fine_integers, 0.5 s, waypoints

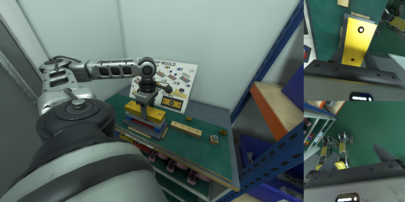R 200 -299 1053, 0 0 -100, 0 -100 0, 110. L 263 390 933, 0 0 -100, -87 -50 0, 58. Base. Head 58 35. Camera 86 75 1251, 43 69 -58, 85 -53 0
19964,-29925,105307,-31410,0,-4,11000,26291,38999,93295,-27200,15696,67,5791,0,0,0,10136,6151

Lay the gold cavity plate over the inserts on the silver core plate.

19967,-29927,105300,-31408,2,-2,11000,26296,39000,92184,-27171,15684,65,4760,1,2,0,10114,6153
